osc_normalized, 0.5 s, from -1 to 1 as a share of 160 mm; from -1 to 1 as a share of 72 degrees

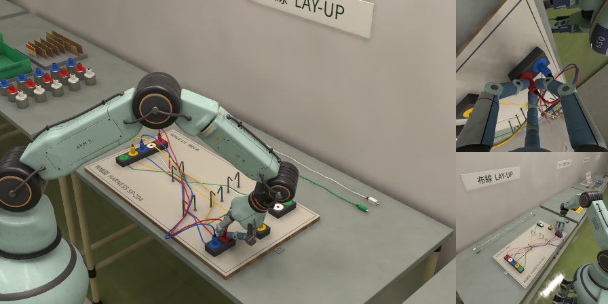R 379 -259 48, -20 56 -80, -30 74 60, 11, tips 0 -14 144, 11 7 146, -11 8 145. Base. Camera -443 -1164 1044, 58 63 -52, 73 -68 -1

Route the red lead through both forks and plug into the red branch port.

[0.000, 0.001, -0.063, 0.000, 0.000, 0.000, 1.00, 0.000, 0.061, -0.029, 0.023, -0.045, 0.012, -0.024, -0.044, 0.008, 0.000, 0.000, 0.000]
